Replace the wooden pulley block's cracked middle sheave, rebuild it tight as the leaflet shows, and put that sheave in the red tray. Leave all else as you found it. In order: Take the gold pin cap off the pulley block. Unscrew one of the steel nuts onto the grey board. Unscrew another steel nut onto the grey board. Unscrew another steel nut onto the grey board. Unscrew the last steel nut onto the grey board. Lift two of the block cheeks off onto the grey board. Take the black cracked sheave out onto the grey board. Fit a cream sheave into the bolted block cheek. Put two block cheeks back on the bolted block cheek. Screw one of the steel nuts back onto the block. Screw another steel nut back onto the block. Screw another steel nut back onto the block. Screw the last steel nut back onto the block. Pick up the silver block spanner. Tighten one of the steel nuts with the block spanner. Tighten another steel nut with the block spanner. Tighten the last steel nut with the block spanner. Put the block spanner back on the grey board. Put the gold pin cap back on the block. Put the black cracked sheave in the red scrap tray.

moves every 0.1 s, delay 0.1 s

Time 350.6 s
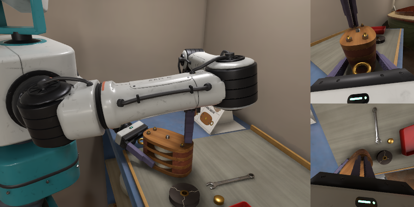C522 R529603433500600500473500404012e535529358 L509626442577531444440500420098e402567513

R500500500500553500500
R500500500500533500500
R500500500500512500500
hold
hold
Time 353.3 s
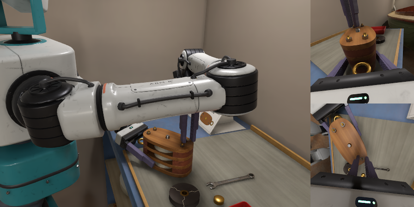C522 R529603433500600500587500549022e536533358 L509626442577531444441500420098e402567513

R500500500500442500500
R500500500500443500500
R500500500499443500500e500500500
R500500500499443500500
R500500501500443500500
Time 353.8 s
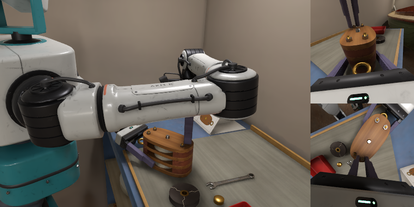C522 R529603432500600500497500600022e536534358 L509626442577531444441500420098e402567513

R500501501500442500500
R501501500500442500500
R500500500500443500500e500499499
R500500500500447500500
R500500500500467500500
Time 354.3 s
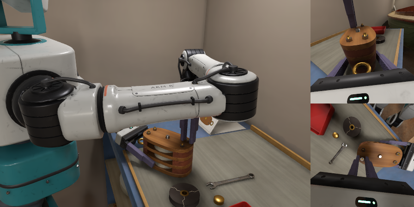C522 R529603433500600500408500540022e536535357 L509626442577531444441500420098e402567513

R500500500500488500500
hold
hold
R501500500500501500478
hold
hold
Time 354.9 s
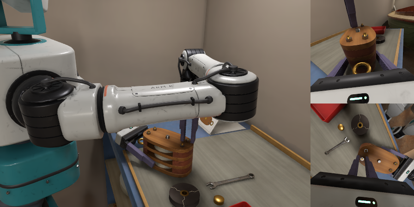C522 R529603433500600501407500536022e536535357 L509626442577531444441500420098e402567513

hold
hold
hold
R500500500499504500500
R500500500499524500500
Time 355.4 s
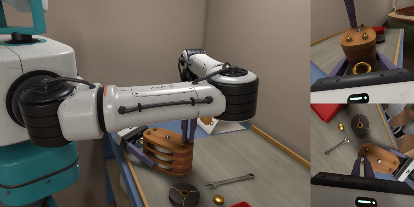C522 R529603433500600500408500538012e536535358 L509626442577531444441500420098e402567513

R500500500500545500500
R500500500500555500500
R500500500500557500500e500497499
R500500500500558500500
R500500500500558500500
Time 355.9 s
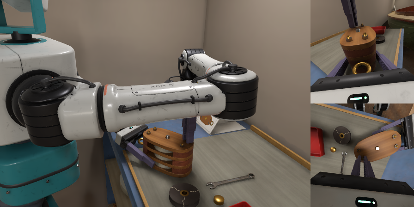C522 R529603433500600500481500598012e536534358 L509626442577531444441500420098e402567513

R500500500500557500500
R500500500500557500500e499494501
R500500500500557500500
R500500499500558500500
R500501499500558500500
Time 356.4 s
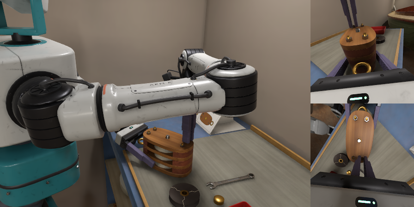C522 R529603433500600500585500553012e536533358 L509626442577531444441500420098e402567513

R500501500500557500500
R500501500500557500500
R500501500500557500500
R500501499500558500500e500496499
R500501499500558500500
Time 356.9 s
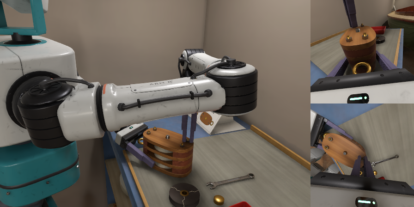C522 R529603433500600500591500459012e535532358 L509626442577531444441500420098e402567513

R500501500500557500500
R500501500500557500500
R500501500500557500500e499494501
R500501500500558500500
R500501500500558500500
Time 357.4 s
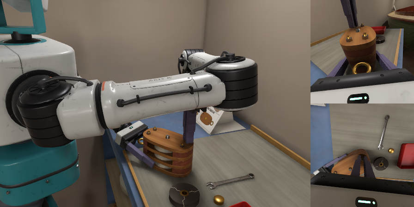C522 R529604433500600500495500400012e535529358 L509626442577531444441500420098e402567513

R500501500500557501500
R500501500500557501500
R500501500500554500500
R500501500500533500500
R500500500500511500500
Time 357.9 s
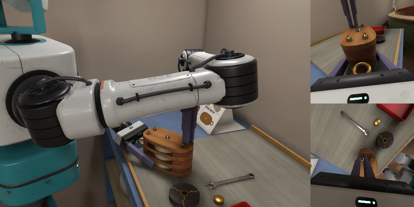C522 R529604433500600500423500436012e535528358 L509626442577531444441500420098e402567513

hold
hold
R500500500500500500515
R500500500500500500510
hold
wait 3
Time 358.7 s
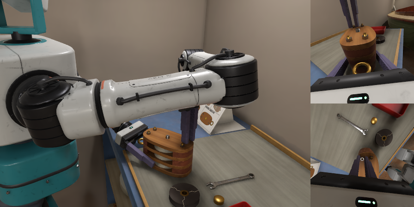C522 R529604433500600500422500437022e535528358 L509626442577531444441500420098e402567513

R500500500500496500500e499496502
R500500500500476500500
R500500501500454500500
R501501500500445500500
R500500500500443500500
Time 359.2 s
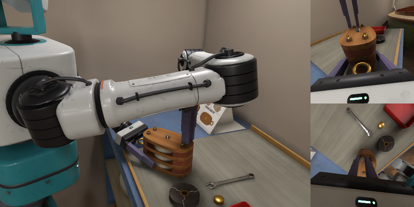C522 R529604433500600500459500409022e535529358 L509626442577531444441500420098e402567513

R500500500500443500500
R500500500500442500500
R501500500500442500500e500500500
R501501500500443500500
R500500500500443500500
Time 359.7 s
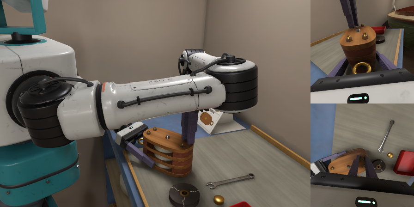C522 R529604433500600500562500421022e535531358 L509626442577531444441500420098e402567513

R500500500500443500500
R500500500500442500500
R500500500500442500500
R500501500500443500500
R500501500500443500500e500500500
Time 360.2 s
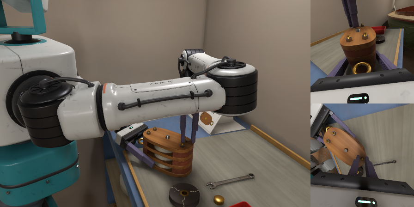C522 R529604433500600500598500519022e536533358 L509626442577531444441500420098e402567513

R500500500500443500500
R500499501500442500500
R500500500500442500500
R500500500500443500500
R500500500500443500500
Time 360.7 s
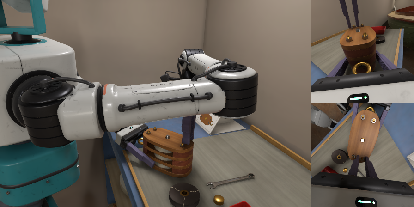C522 R529604433500600500529500596022e536534358 L509626442577531444441500420098e402567513

R500500500500443500500e500500501
R500501500499443500500
R501501500499442500500
R500500500500442500500
R500500500500447500500
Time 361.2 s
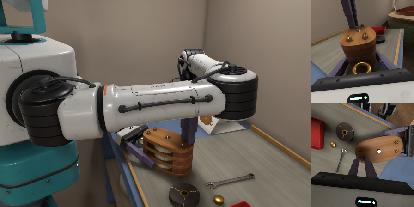C522 R529604433500600500428500570022e536535358 L509626442577531444441500420098e402567513

R500500500500467500500
R500500501500488500500
hold
hold
R500500500500501500478
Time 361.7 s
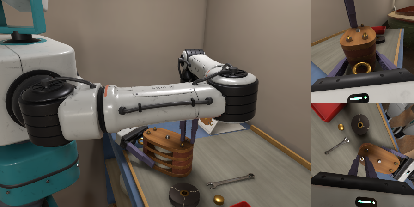C522 R529604433500600500407500535022e536536358 L509626442577531444441500420098e402567513

hold
hold
hold
R500500500500504500500
R500500500500524500500e500497499
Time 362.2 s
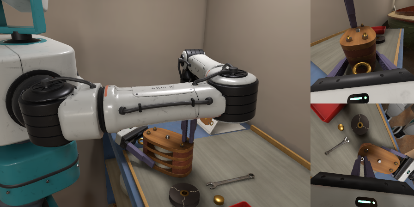C522 R529604433500600500407500537012e536536358 L509626442577531444441500420098e402567513

R500500500500546500500
R500500500500555500500
R500500500500557500500
R500500500500557500500e500497499
R500500500500557500500 Le498503500
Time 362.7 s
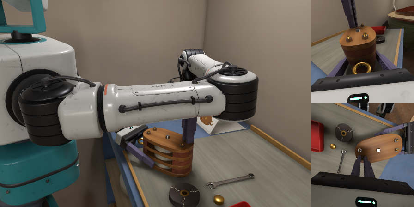C522 R529604433500600500470500596012e536535358 L509626442577531444441500420098e402567513

R500500500500558500500e499495501
R500500500500558500500
R500500500500557500500
R500500500500557500500
R500500500500558500500
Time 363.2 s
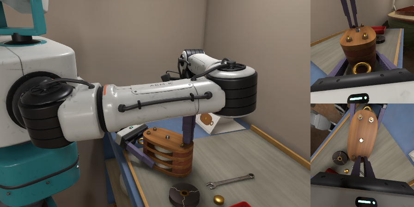C522 R529604433500600500571500571012e536533358 L509626442577531444441500420098e402568513

R500500500500558500500
R500500500500557500500e500496498
R500500500500557500500
R500500500500557500500
R500500500500557500500
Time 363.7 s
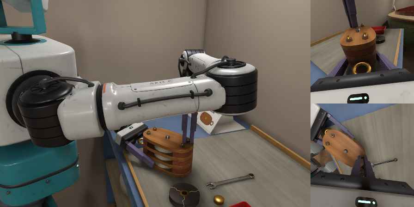C522 R529604433500600500595500470012e536532358 L509626442577531444441500420098e402567513

R500500500500558499500e499494501
R500500500500558499500
R500500500500557500500
R500500500500557500500
R500500500500558500500
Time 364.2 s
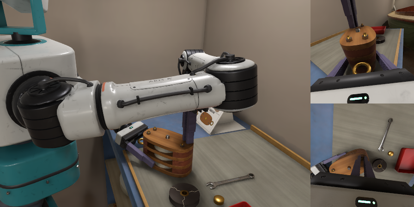C522 R529604433500600500517500401012e535530358 L509626442577531444441500420098e402567513

R500500500500558500500e499494501
R500500500500557500500
R500500500500553500500
R500500500500533500500
R500500500500512500500
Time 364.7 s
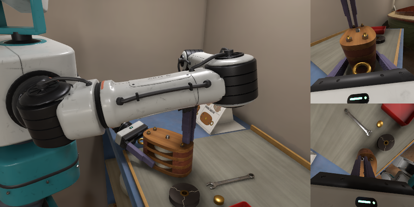C522 R529604433500600500423500436012e535528358 L509626442577531444441500420098e402568513

hold
hold
R500500500500500500514
R500500500500500500510
hold
hold
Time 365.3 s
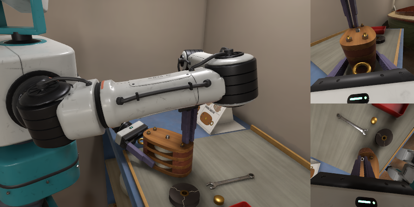C522 R529604433500600500422500438026e535528358 L509626442577531444441500420098e402568513

R500500500500496500500
R500500500500475500500
R500501500500454500500
R500501500500445500500
R500500500500443500500
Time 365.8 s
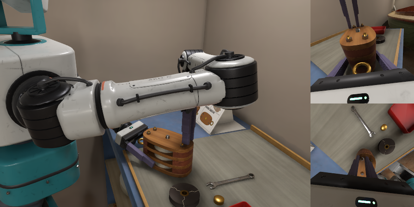C522 R529604433500600500469500405022e535530358 L509626442577531444441500420098e402567513

R501500500500442500500e500500501
R501500500500442500500
R500500500500443500500
R500500500500443500500
R500500500500442500500
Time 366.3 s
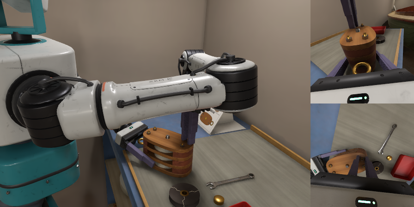C522 R529604433500600500570500428022e535531358 L509626442577531444441500420098e402567513

R500500500500442500500
R500500500500443500500
R500500500500443500500e500500500
R500500500500443500500
R500500500500443500500
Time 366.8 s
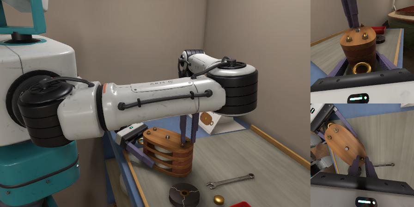C522 R529604433500600500596500529022e536532358 L509626442577531444441500420098e402567513

R500501500500442500500
R500500500500442500500
R500500500500443500500
R500500500500443500500e500500500
R501500500500443500500
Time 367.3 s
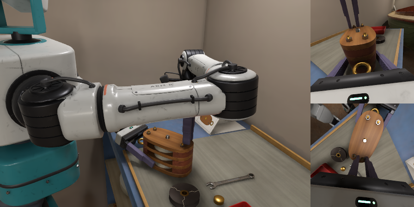C522 R529604433500600500519500598022e536534358 L509626442577531444441500420098e402567513

R501500500500442500500
R500501500500442500500
R500501500500443500500
R500500500499443500500e500500500
R500499500500447499500
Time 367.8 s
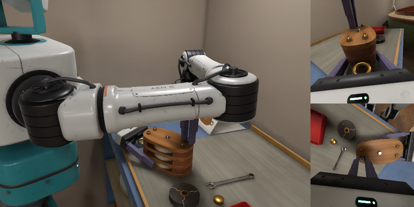C522 R529604432500600500421500562022e536536358 L509626442577531444441500420098e402567513

R500500501500467500500
R500501500500488500500
R500500500
hold
R500500500500501500478
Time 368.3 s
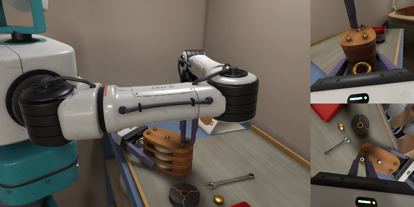C522 R529604433500600500407500536022e536536357 L509626442577531444441500420098e402567513

hold
hold
hold
hold
hold
R500500500500503500500
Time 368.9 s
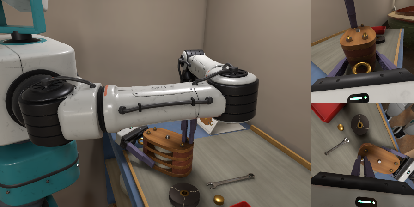C522 R529604433500600500407500536012e536536357 L509626442577531444441500420098e402567513

R500500500500523500500
R500500500500544500500
R500500500500552500500e499495502
R501500500500554500500
R501500500500555500500
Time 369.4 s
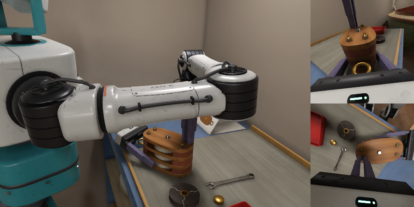C522 R529604433500600500457500590012e536534358 L509626442577531444441500420098e402568513

R501500500500555500500
R501500500500554500500
R501500500500554500500
R501500499500555500500
R500500499500555500500e500495499
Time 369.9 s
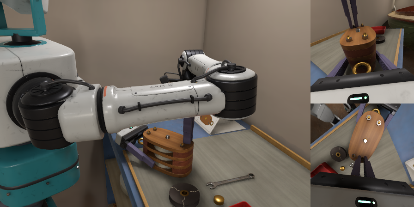C522 R529604433500600500555500583012e536534358 L509626442577531444441500420098e402568513

R500500499500554500500
R500500499500554500500
R500500499500555500500
R500500499500555500500
R500500499500554500500
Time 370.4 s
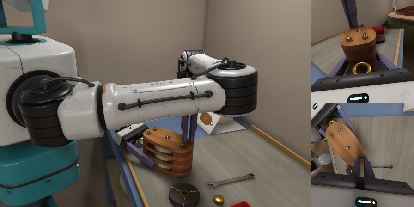C522 R529604433500600500599500484012e536533358 L509626442577531444441500420098e402567513

R500500499500554500500e499494501
R500500499500555500500
R500500499500555500500
R499500499500554500500
R499500500500554500500
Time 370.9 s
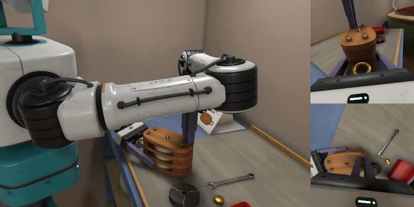C522 R529604433500600500546500411012e535531358 L509626442576531443440501420098e402567513

R499500500500554501500
R499500500500555501500
R499500500500555500500e499493502
R499500500500551500500
R500500500500532500500
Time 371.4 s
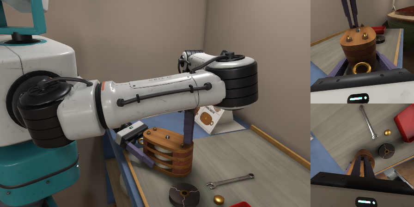C522 R529604433500600500450500414012e535529358 L509626442576531443440500420098e402567513

hold
hold
hold
R500500501500501501515
R500500501500501501511
hold
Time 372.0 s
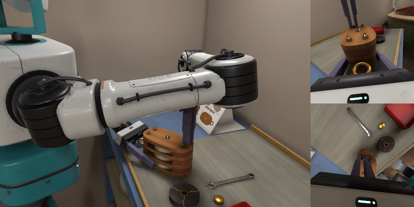C522 R529604433500600500442500419012e535529358 L509626442576531443440500420098e402567513

hold
hold
hold
R501495499500495500500
R502485498500486500500
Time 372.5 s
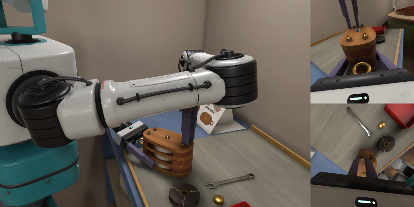C522 R529604433499600500442500419023e535529358 L509626442577531444441500420098e402567513

R508482496500474500500
R516487492500459499500
R522494489500450500500
R524498488500448500500
R524500488500447500500
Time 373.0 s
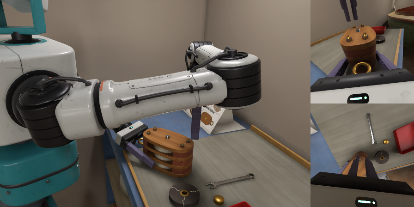C522 R537598429500600500506500400023e536529353 L509626442577531444441500420098e402567513

R524500489500447500500
R524501489500447500500e501503492
R525501488500447499500e500500490
R524501488500447499500
R524501488500447500500
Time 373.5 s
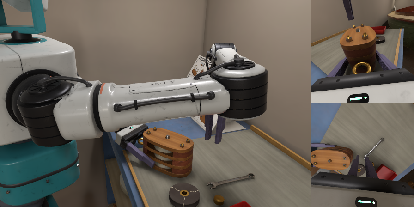C522 R550598422500600500588500452023e536531348 L509626442577531444441500420098e402567513

R524504489500447500500
R522509489500447500500
R518515491500447500500
R514520493500447499500
R509524496500447499500
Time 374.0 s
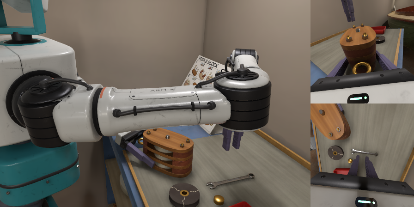C522 R561603417500600500588500548023e537536346 L509626442577531444441500420098e402567513

R505526498500447500500e500508499
R502527499500447500500
R500527500500447500500
R500526501500450500500
R500523501500454500500
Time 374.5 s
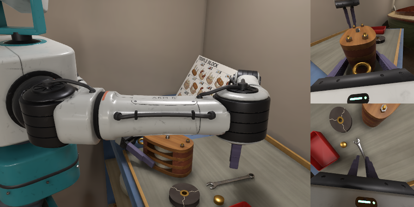C522 R563617416500600500507500600023e537542346 L509626442577531444441500420098e402567513

R500517500500466500500
R500508500500484500500
hold
hold
hold
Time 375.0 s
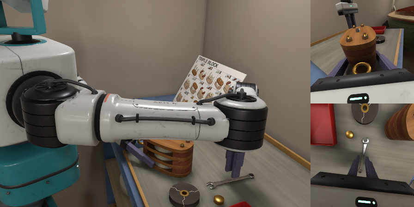C522 R563623416500600500468500595023e537544347 L509626442577531444441500420098e402568513

R501499500500500499511
hold
R500500500
hold
R500506501500501501500
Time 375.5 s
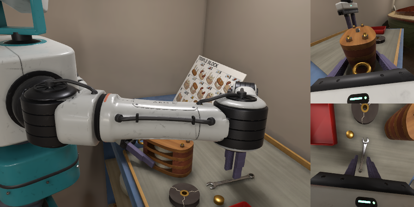C522 R563623416501600500467500595034e537544347 L509626442577531444441500420098e402568513

R502517502500502501500
R503521503
R501517502
R500510501
R500504500
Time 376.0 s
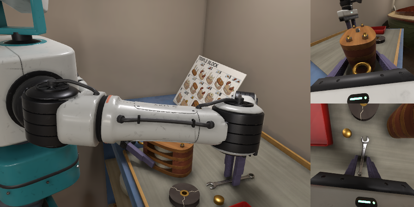C522 R564631417500600500469500595034e536547349 L509626442577531444441500420098e402568513

hold
hold
R500500500500500500466
hold
hold
hold
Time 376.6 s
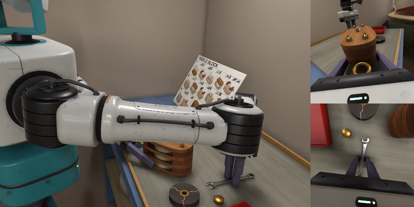C522 R564631417500600500469500595013e536547349 L509626442577531444441500420098e402568513

hold
hold
R500494500
R500482500500499500500
R501467501500495500500
R500453500500491500500
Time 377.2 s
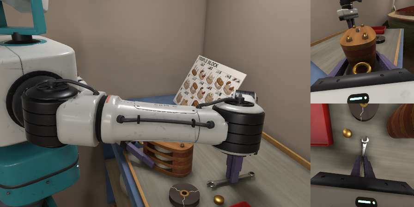C522 R564626417500600500468500595013e537544348 L509626442577531444441500420098e402568513

R500445500500488500500e500473497
R500442500500486500500
R497443503499486500500
R493445507499486500500
R483455517500486500500
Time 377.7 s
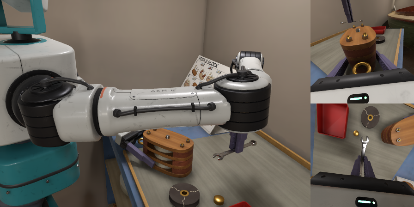C522 R563596418501600500446500584013e536531348 L509626442577531444441500419098e402567513

R470473530500486501500
R462488539499487500500
R460496542500487500500
R459499541500486500500
R459501541500486501500
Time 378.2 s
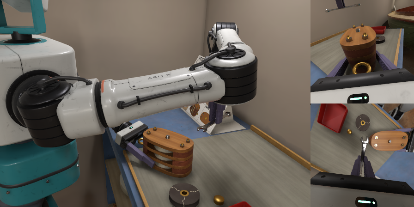C522 R545585436500600500426500567013e534527364 L509626442577531444441500420098e402567513

R458501542501486501500
R458500542501486500500e486497537
R459500541501486500500e482494541
R459500542500487500500
R459500542500487500500
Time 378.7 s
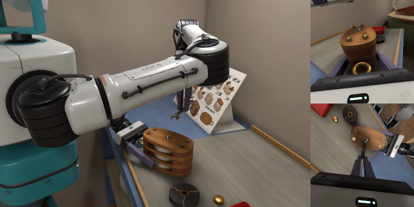C522 R522585458500600500411500545013e524525387 L509626442577531444441500419098e402567513

R459500542501486500500
R466509535501486500500
R477525523501487500500
R489534511501489500500
R497530504501492500500
